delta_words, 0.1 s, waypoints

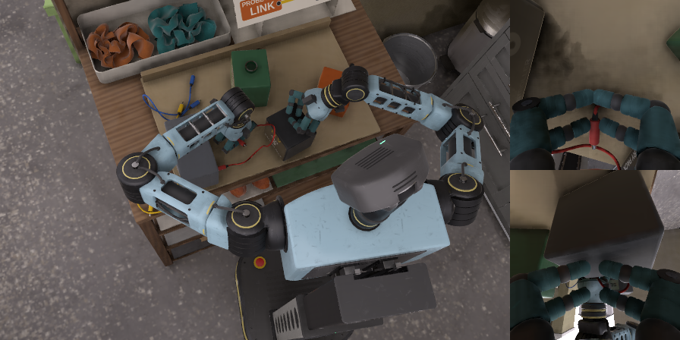R 184 1285 594, -63 77 -10, 16 0 -99, 7, tips 19 -12 107, 19 11 107, -19 13 108, -19 -13 109. L 35 1386 574, 0 100 0, 69 0 72, 0, tips 19 4 109, 19 -7 109, -19 -12 108, -19 12 108. Base. Camera 2285, 6 94 33, 100 -7 0

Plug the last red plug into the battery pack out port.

R left 1 down 2 near 1 tipaway 0 open 4t500498502i500502501m500500500r500500500 L left 1 up 15 tipaway 0 open 1t500496496i500507495m500504497r500496497 B500500500
